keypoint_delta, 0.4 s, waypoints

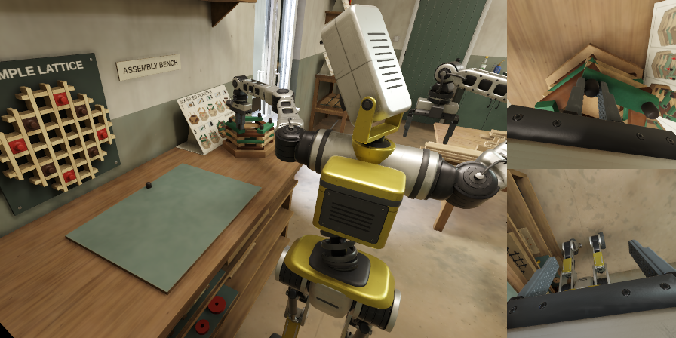R 598 338 857, 0 100 0, 88 0 -47, 110. L -49 475 1266, 0 100 0, -68 0 74, 21. Base. Camera 632, 2 49 87, 100 -3 0

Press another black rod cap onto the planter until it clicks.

R500500500 L499499500490501510511501488 B500500500
